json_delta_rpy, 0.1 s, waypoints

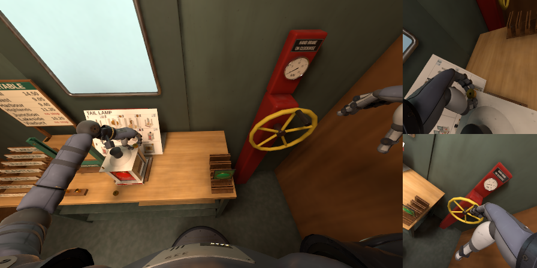R 330 -400 532, 0 0 -100, 100 0 0, 96, tips 15 -12 123, 21 106 124, 4 106 125, -13 107 122, -28 104 102. L 552 325 194, -1 1 -100, -72 70 1, 23, tips 17 -29 124, 24 -67 125, 6 -66 124, -9 -40 60, -21 -40 54. Base. Camera 127 -4 769, 65 -3 -76, -5 -100 0

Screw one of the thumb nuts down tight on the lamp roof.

{"right": {"position": {"x": 0.3, "y": -0.2, "z": -0.1}, "rotation": {"roll": -0.1, "pitch": 0.0, "yaw": 0.0}, "thumb": {"thumb_x": -0.1, "thumb_y": 0.1, "thumb_z": 0.0}, "index": {"index_x": 0.0, "index_y": -0.1, "index_z": 0.0}}, "left": {"position": {"x": 0.8, "y": -0.9, "z": -0.3}, "rotation": {"roll": -0.6, "pitch": -0.4, "yaw": 38.4}, "thumb": {"thumb_x": -1.0, "thumb_y": 3.0, "thumb_z": 1.0}, "index": {"index_x": 0.0, "index_y": 4.0, "index_z": 1.0}, "middle": {"middle_x": 0.0, "middle_y": 3.0, "middle_z": 1.0}, "ring": {"ring_x": -1.0, "ring_y": 0.0, "ring_z": 6.0}, "little": {"little_x": 0.0, "little_y": 1.0, "little_z": 6.0}}, "base": {"forward": 0.0, "left": 0.0, "turn_left": 0.1}}
